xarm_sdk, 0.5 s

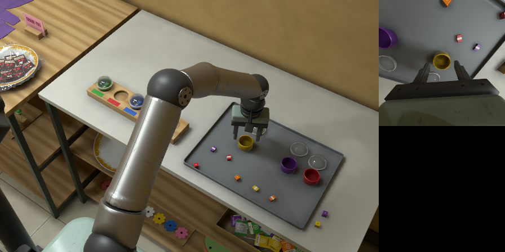R 635 -44 58, 0 0 -100, -47 89 0, 61. Base. Camera -213 -367 1181, 54 34 -77, 55 -84 1
arm.set_servo_cartesian([635.0, -44.2, 57.7, 179.9, 0.2, -152.3])
arm.set_gripper_position(473)
base.move(0.0, 0.0, 0.0)

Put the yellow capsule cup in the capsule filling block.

arm.set_servo_cartesian([634.7, -44.3, 33.6, 179.9, 0.1, -152.3])
base.move(0.0, 0.1, 0.0)
